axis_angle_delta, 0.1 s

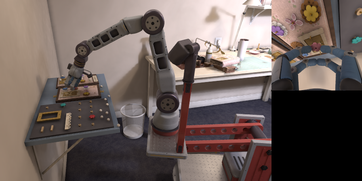R 871 6 880, 42 0 -91, 2 100 1, 20, tips 18 -19 132, 18 17 131, -18 7 127, -18 -7 127. Base. Camera 387 1019 1382, 9 -89 -44, -99 -11 0

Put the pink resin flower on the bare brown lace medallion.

position: 1.9 -4.2 -0.1; rotation: -0.02 -0.43 0.90 6.9; gripper: 0.5; thumb: 0.0 0.7 -0.4; index: 0.0 -0.9 -0.4; middle: 0.0 -0.1 0.0; ring: 0.0 0.1 -0.1
base: 0.0 0.0 0.0
